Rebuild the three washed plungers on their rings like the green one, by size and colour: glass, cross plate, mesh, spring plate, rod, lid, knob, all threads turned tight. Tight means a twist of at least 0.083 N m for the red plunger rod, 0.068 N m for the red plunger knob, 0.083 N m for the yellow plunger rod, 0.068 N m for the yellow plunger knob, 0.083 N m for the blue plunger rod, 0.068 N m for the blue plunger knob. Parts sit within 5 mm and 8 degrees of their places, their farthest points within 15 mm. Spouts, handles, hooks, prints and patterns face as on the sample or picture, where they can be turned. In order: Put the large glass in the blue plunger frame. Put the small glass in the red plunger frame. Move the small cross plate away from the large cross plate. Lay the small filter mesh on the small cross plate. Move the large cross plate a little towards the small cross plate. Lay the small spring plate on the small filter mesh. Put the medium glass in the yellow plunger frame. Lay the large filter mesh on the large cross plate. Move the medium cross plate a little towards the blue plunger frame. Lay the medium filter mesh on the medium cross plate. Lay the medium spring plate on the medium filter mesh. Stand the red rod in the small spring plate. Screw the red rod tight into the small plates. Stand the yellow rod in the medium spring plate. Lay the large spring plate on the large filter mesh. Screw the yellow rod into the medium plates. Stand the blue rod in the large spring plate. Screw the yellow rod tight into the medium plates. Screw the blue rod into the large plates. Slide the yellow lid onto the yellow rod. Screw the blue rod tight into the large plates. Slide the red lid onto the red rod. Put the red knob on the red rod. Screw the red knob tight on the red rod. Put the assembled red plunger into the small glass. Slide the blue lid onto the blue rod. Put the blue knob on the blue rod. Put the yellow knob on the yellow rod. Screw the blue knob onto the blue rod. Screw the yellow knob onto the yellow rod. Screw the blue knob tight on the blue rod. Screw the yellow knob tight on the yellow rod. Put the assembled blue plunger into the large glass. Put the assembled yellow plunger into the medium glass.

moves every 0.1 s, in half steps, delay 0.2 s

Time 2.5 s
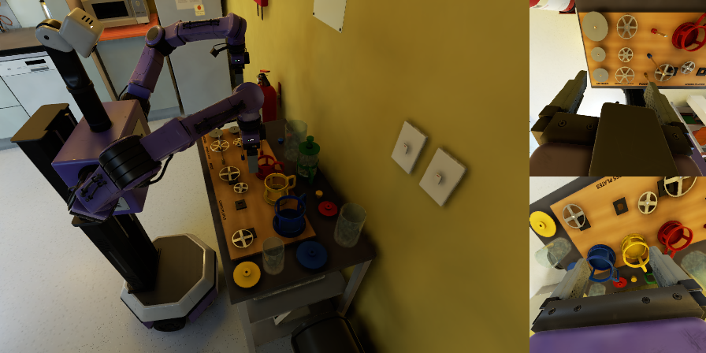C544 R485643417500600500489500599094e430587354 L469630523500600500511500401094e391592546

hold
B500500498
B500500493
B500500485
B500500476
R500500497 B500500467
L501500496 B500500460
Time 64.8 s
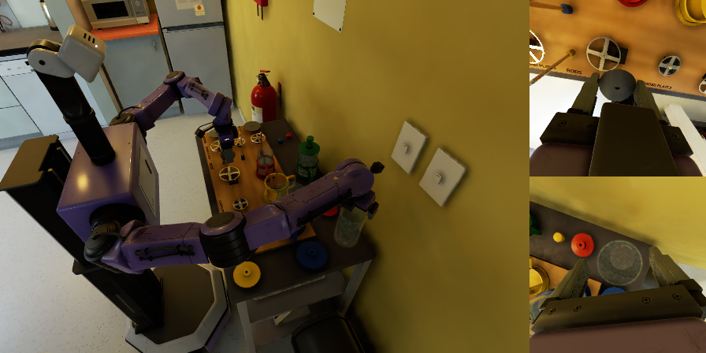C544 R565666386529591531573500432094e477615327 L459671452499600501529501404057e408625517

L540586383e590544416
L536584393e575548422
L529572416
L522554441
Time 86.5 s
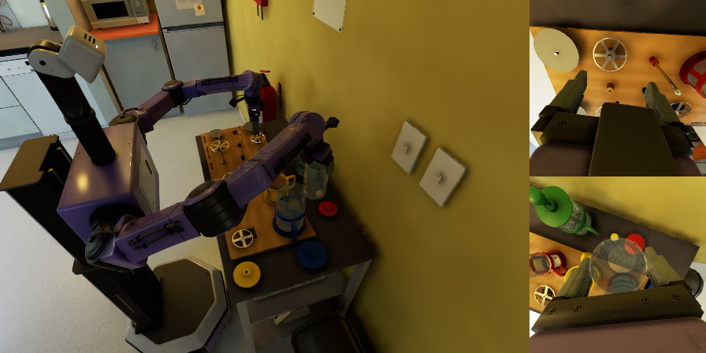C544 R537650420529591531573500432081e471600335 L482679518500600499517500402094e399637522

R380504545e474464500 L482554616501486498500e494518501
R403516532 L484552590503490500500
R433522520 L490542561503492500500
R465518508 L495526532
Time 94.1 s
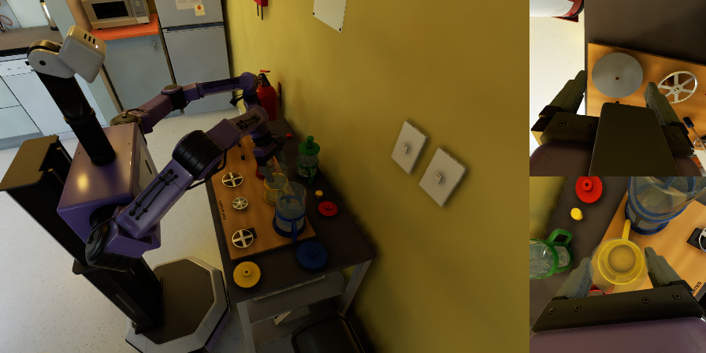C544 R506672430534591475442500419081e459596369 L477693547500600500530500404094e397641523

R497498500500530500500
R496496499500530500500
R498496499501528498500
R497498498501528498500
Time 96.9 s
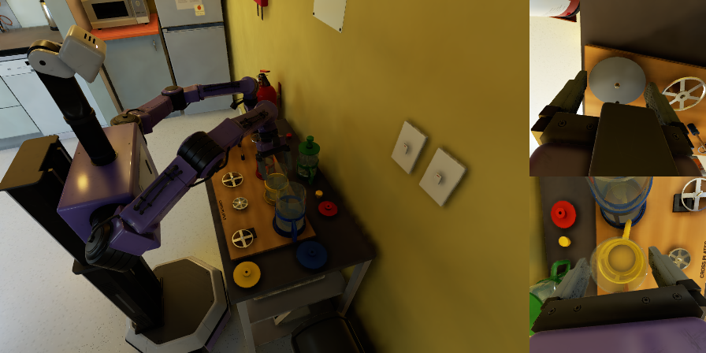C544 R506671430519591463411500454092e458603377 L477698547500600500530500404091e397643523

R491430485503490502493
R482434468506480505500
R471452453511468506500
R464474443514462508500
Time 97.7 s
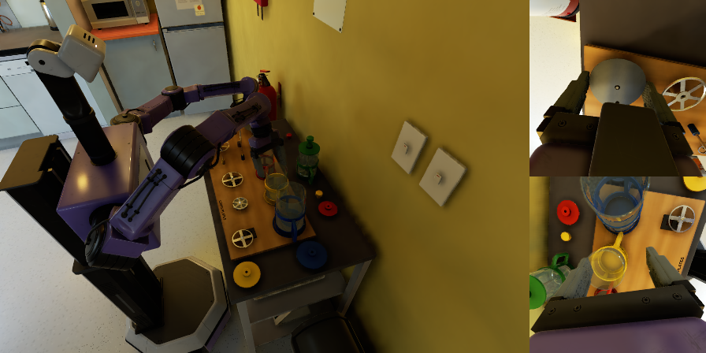C544 R501659421522594473422500437085e457588361 L477698546500600500529500404087e397643523

R455516438510458513500 L493426467e488482506
R454530435509458515500 L488408442
R454542435509458515500 L483400422
R456560437508456516500 L480398407
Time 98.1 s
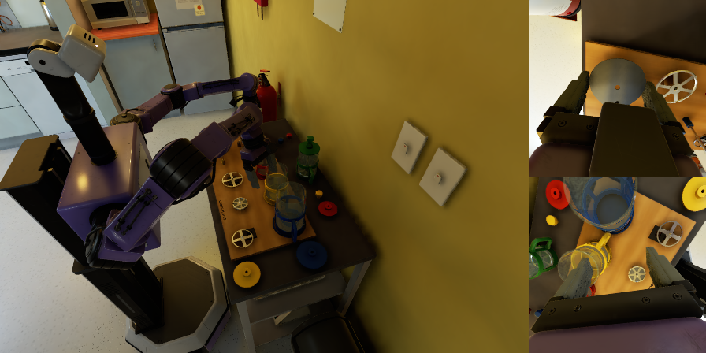C544 R494660412521596485440501420085e458584343 L477692545500600500529500404087e396640523

R456570437508456516500 L477400400
R454580435506458518500 L476402396
R454582435505458517500 L477402394e496466499
R454584435505458517500e509538431 L477402394
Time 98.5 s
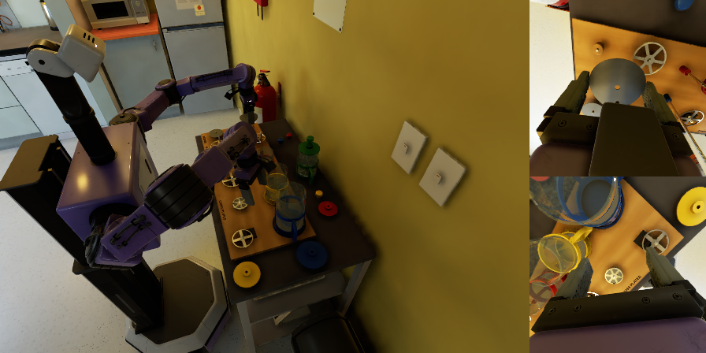C544 R487668401516599493461500408085e460586328 L474676531501600501529501404087e392635525

R454586435503458515500 L476406392
R456588437503458515500 L476418386
R459590442500462516500 L473434376e512462492
R468576454500470513500 L472456368e515472491
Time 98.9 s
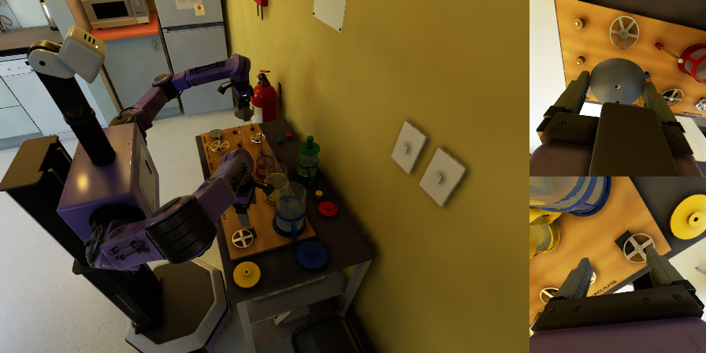C544 R480681391508600499483500401085e462593316 L471660515501600501530501404087e391629525

R478558470500480510500 L470478361e517478491
R488534483 L470498361e524482489
L470518361e527486488
L471546372e532504489
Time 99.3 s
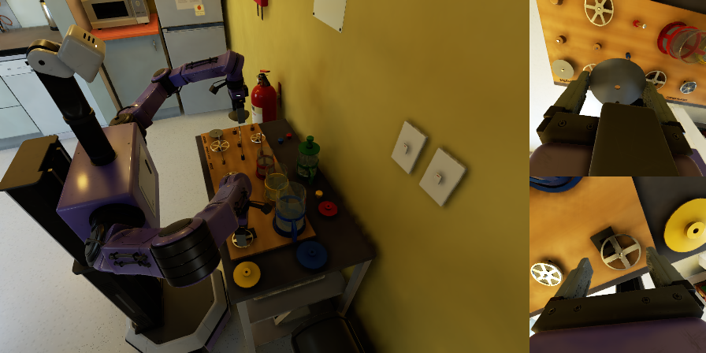C544 R475694383500600500502500400085e464598310 L467652495501600501530501404087e393624523

L476574386
L479600404
L482618419
L484626431e528554494
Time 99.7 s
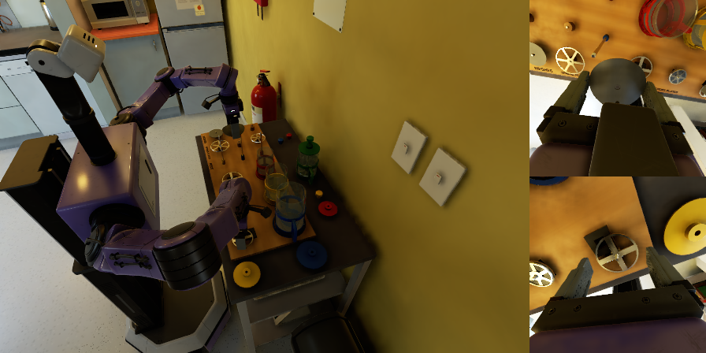C544 R474696382499600500504500400085e465599310 L463657474500600501530501404087e398623522

L486630435e528562494
L486626440
L488618447
L491594460
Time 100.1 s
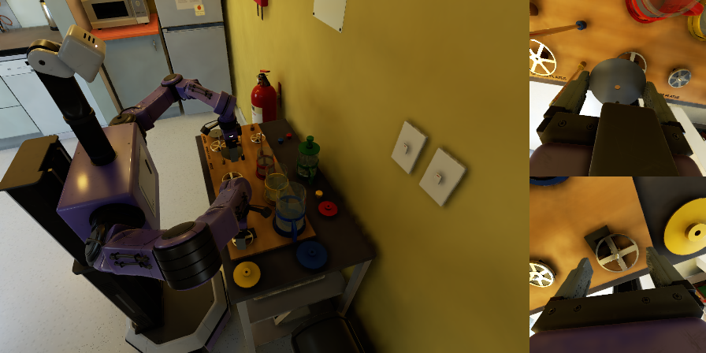C544 R474696382499600500504500400085e465599310 L461676462500600501530501404087e402631521

L493568474
L498538486
L499518494
hold
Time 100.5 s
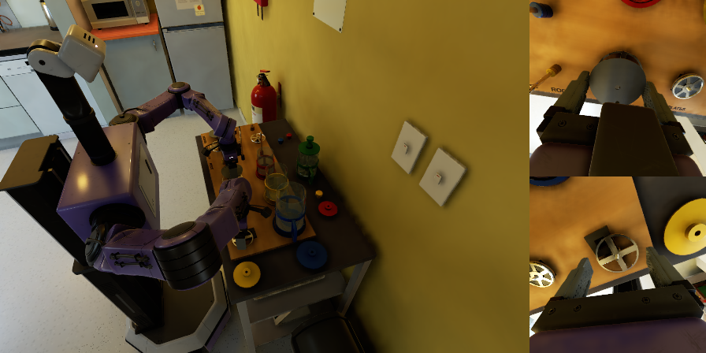C544 R474696382499600500504500400085e465599310 L459692455500600501530501404087e406638519

hold
hold
R499512502 L497508500
R499524502 L497516500e496518502
R499534502 L497524500e497520500
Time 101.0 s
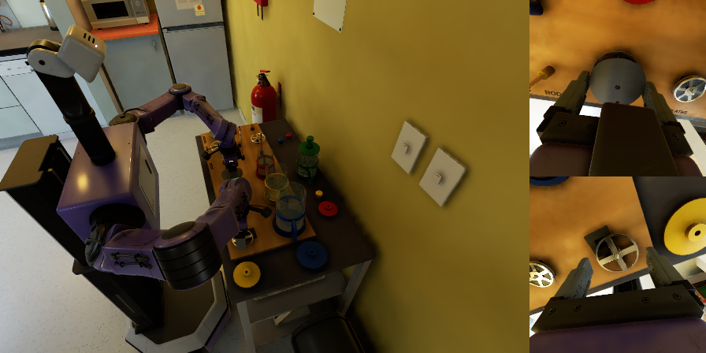C544 R474696382499600500504500400085e465599310 L459695454500600500530500404087e406639519

R500534500 L500526500
R500524500 L500524500
L500520500
L500514500
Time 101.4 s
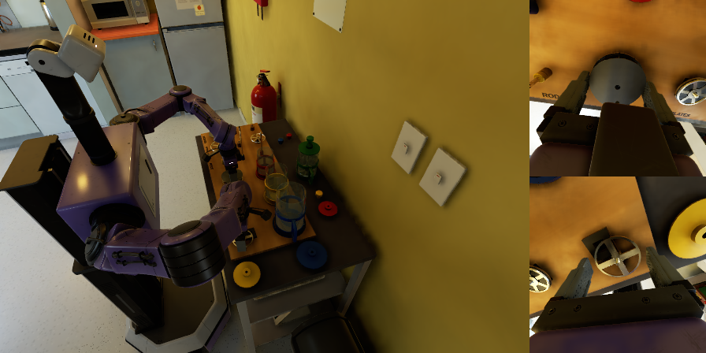C544 R474701382499600500504500400085e466601311 L459698454500600500530500404087e406641519

hold
L500502500
R500500500500500500484
hold
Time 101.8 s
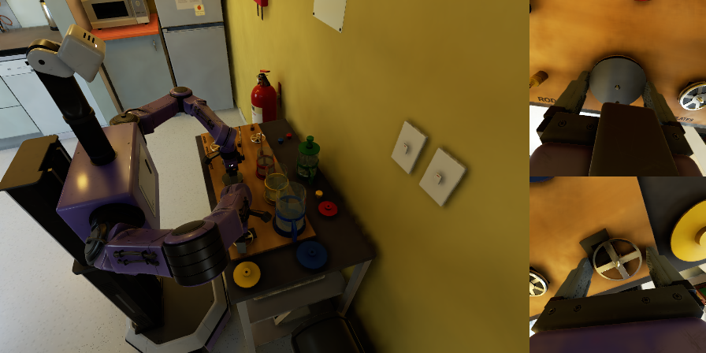C544 R474702382499600500504500400085e467601312 L459700454500600500530500404087e406642519

hold
hold
L500500497500500500507
hold
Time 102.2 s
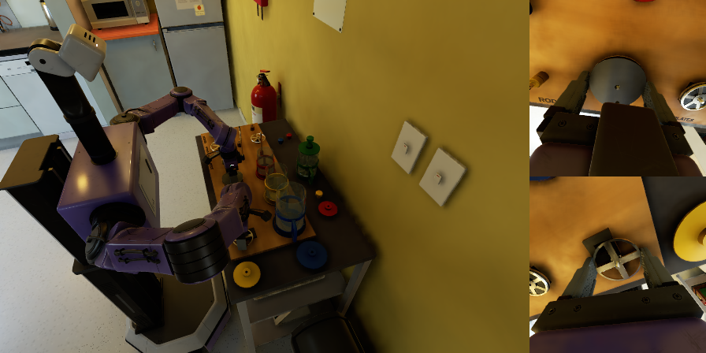C544 R474702383499600500504500400070e467602312 L459701455500600500530500404087e406642519

hold
hold
hold
hold
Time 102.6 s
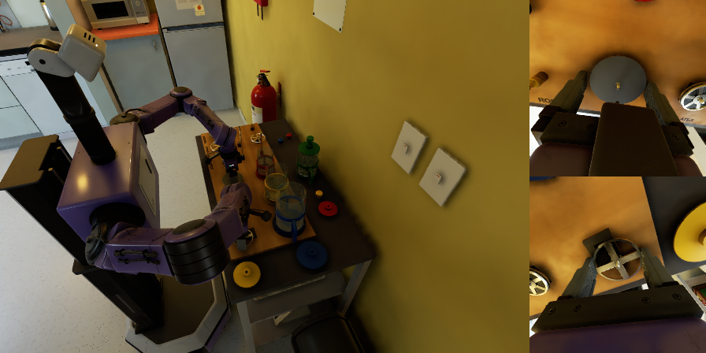C544 R474702383499600501504501400070e467602312 L459701455500600500530500404094e406642519

hold
L500498497
L499498494
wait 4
R501488493498502499500 L500486497
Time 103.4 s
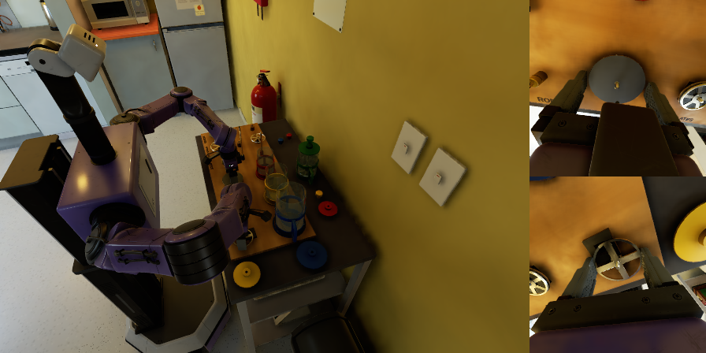C544 R474702383499600501504501400070e467602312 L459701454500600500529500404094e406642519

R502478494 L500468500
R515468507498504499500 L500438513
R529464518500506497500 L500410528500500500491e479460514
R536474526501508498500 L500392551e463454517
R535492530 L502390571e451458523
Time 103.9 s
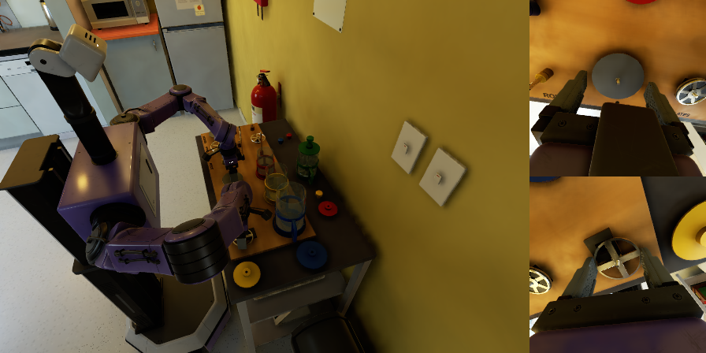C544 R474700383499600500504500400070e467601312 L459695455500600500530500404093e406640519

R523504523500504500500 L502400594e440462524
L499416601e436472523
R503502502 L496444579
hold
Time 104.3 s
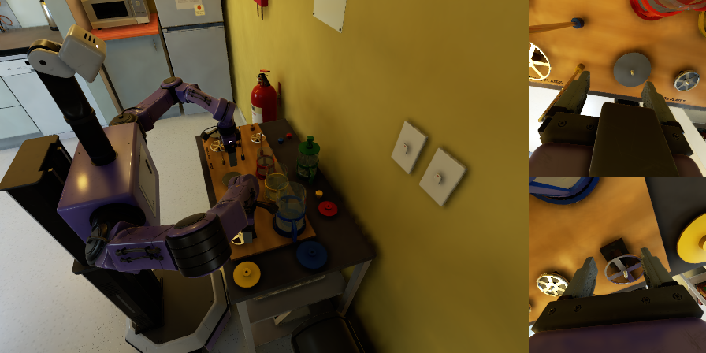C544 R479698387499600500501500400069e468601315 L459678466500600500529500404085e399633522

hold
hold
hold
hold
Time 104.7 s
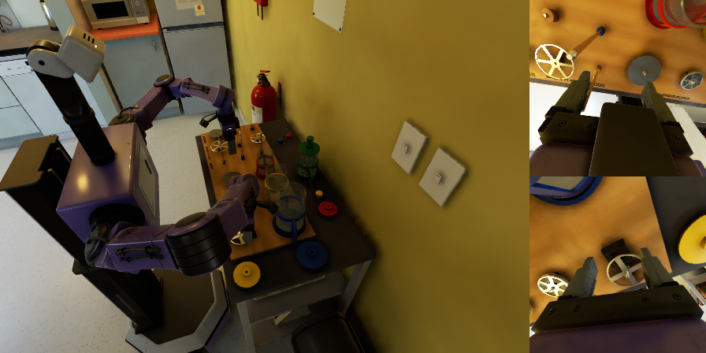C544 R480698387500600500500500400069e468601316 L459673474500600500529500404085e393631524

R494494498500500500516 L499498502
R485492496500498500500 L500496510
R471490492500496500500 L494492546
R457492486 L486490588
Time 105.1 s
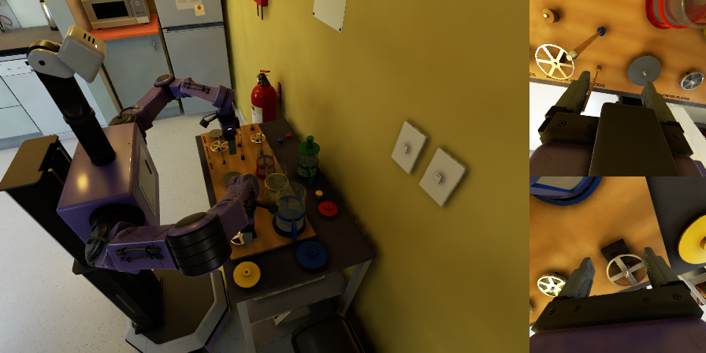C544 R479698387500600500500500400085e468601316 L459673474500600500529500404085e393631524

R454494487500496500500 L477492622
R463496488498496499500 L468500636
R477498494 L461514635
L455528633
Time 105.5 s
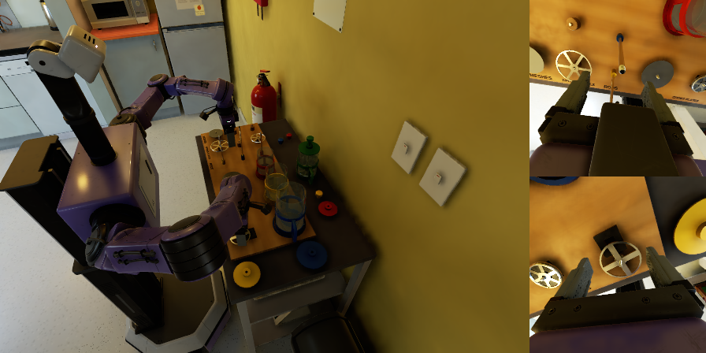C544 R473697385500600500503500400085e466600313 L456672487500600500529500404085e385631526

L449540625
L444550622
L436556615
L433558613
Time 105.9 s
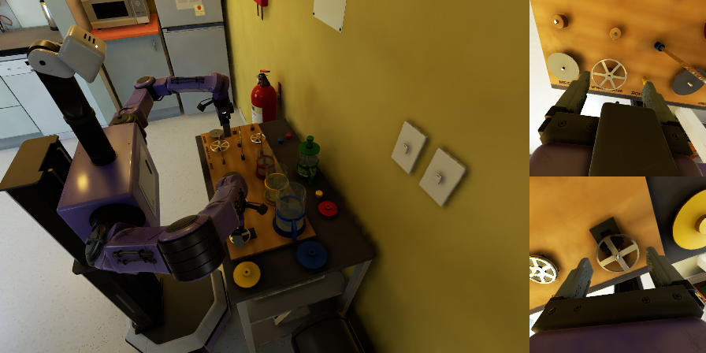C544 R471697385500600500504500400085e466599313 L449676508500600499529499404085e370634527

L432562602
L436562590
L449556567
L464544545e463500491
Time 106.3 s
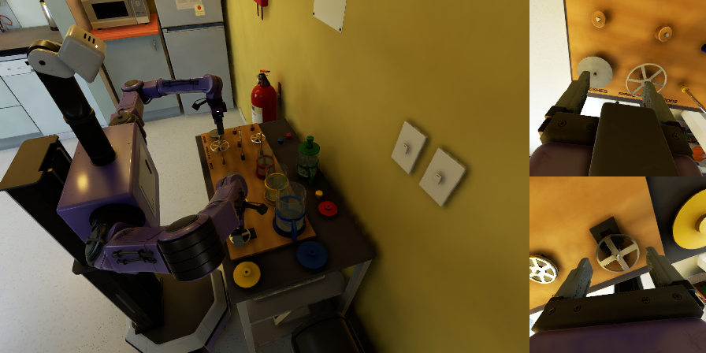C544 R471697385500600500504500400085e466599313 L438685525500600499529499404085e356636525

L480528522e480496497
hold
L498504503
hold
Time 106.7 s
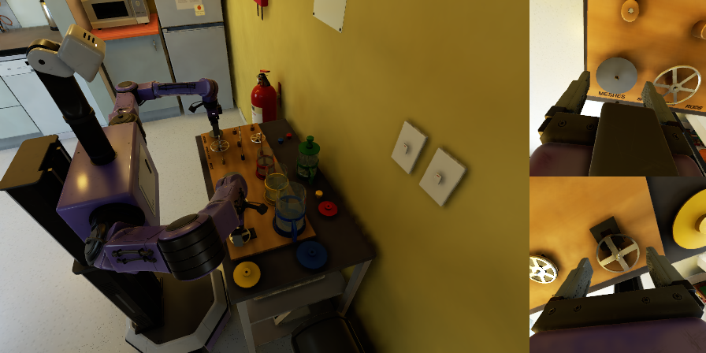C544 R471697385500600500504500400085e466599313 L432692533500600500529500404085e349637523

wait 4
L502498501
hold
hold
L500500500
hold
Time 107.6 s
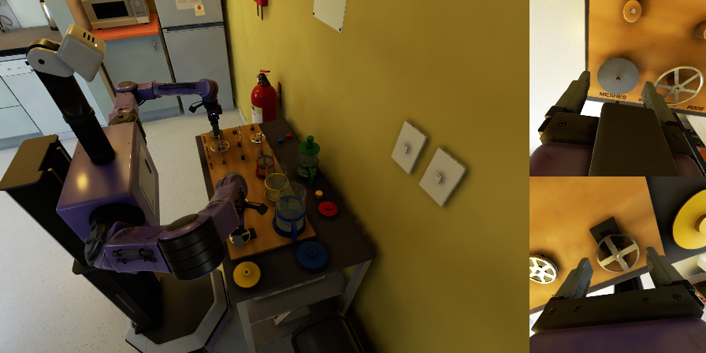C544 R471697385500600500504500400085e466599313 L432693533500600500529500404085e349636523

hold
R501512498
R501522498502500501500
R501532498
R500532500
R500522500
hold
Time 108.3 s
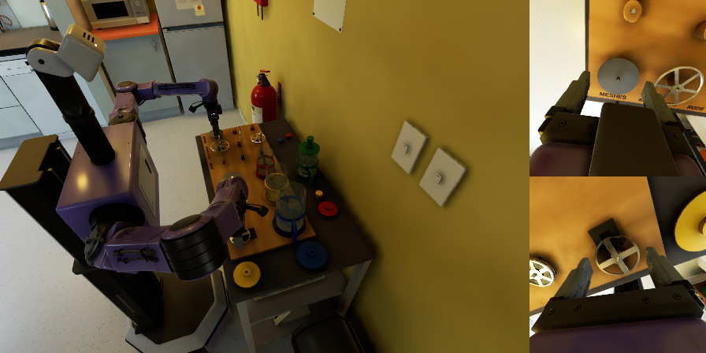C544 R471699385500600500504500400085e467600314 L432693533500600500529500404085e349636523

hold
hold
R500500500500500500484
hold
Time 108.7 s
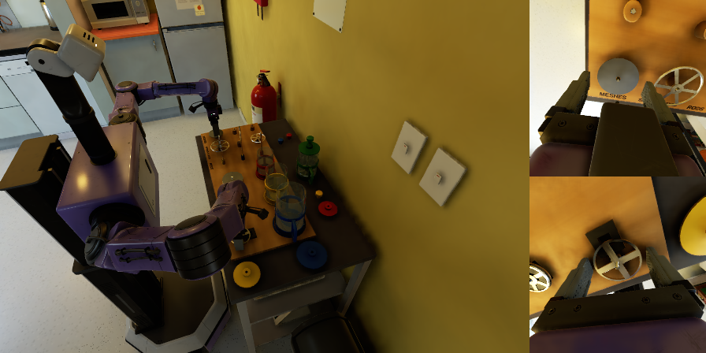C544 R471702385500600500504500400085e468601314 L432693533500600500529500404085e349636523

hold
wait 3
R500488500
R504478501
R522468507500506500500
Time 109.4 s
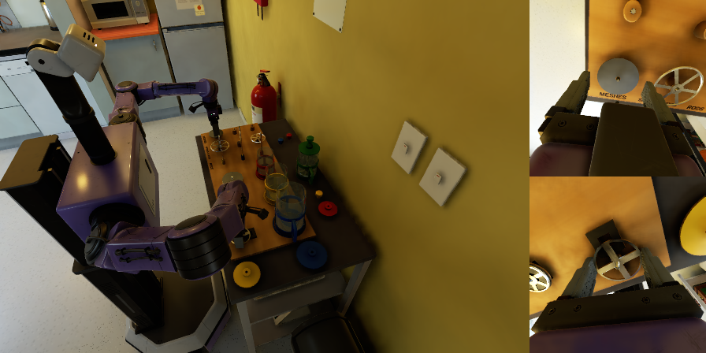C544 R472702385500600500504500400071e468601315 L432693533500600500529500404085e349636523

R541470512500512500500
R550482514500514500500
R546496513500512500500
R529504508500508500500
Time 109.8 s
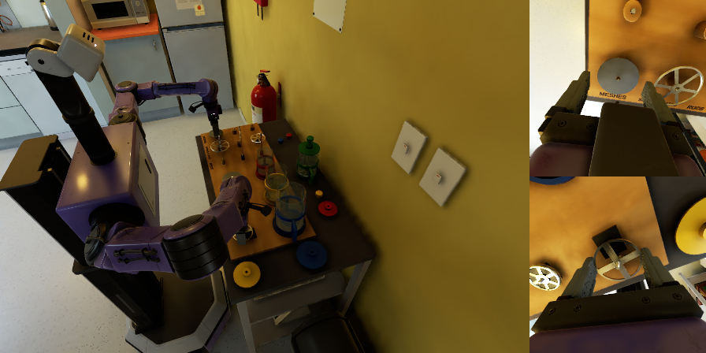C544 R475698386500600500500500400071e467600314 L432693533500600500529500404085e349636523

hold
hold
hold
R500502500502500497500
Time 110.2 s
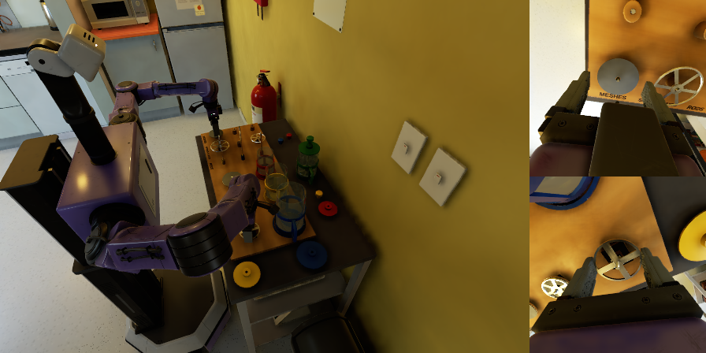C544 R480698387500600500496500400071e468601316 L432693533500600500529500404085e349636523

R502504501508500493500
R503506500516500490500
R503506502523500487500
R502506501523500487500
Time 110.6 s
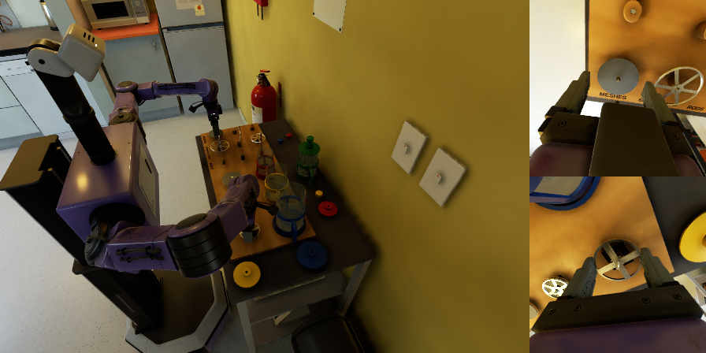C544 R480698388501600502496502400071e468601315 L432693533500600500529500404085e349636523

R500506503519500489500
R500506503
R500506500
R498506496
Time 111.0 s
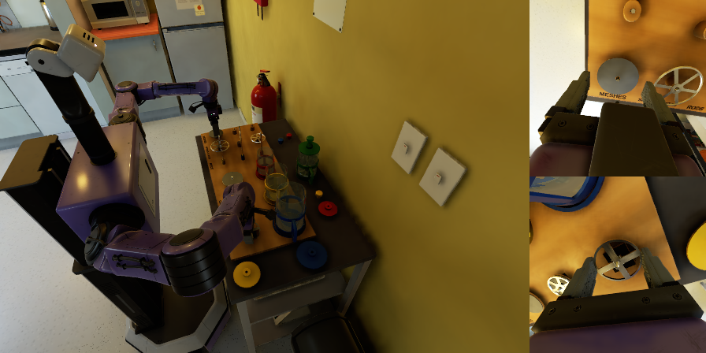C544 R480699388508599514496514401071e467603309 L432693533500600500529500404085e349636523

R496504492
R496504492495500503500
R497504495491500505500
R498506499484500510500
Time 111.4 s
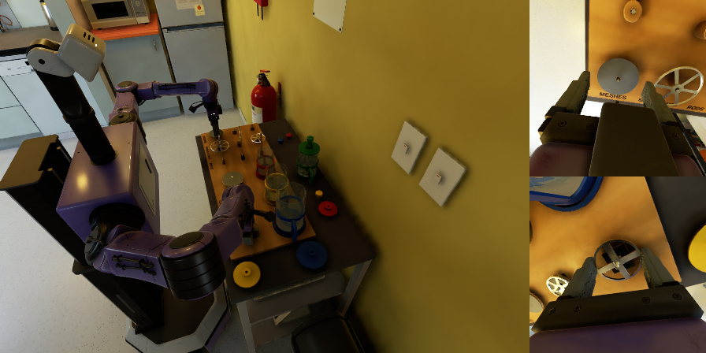C544 R480700387508599515496515401071e466604307 L432693533500600500529500404085e349636523

R503508500478500511500
R502508501477500513500
R502506501481500511500
R502504501488500508500
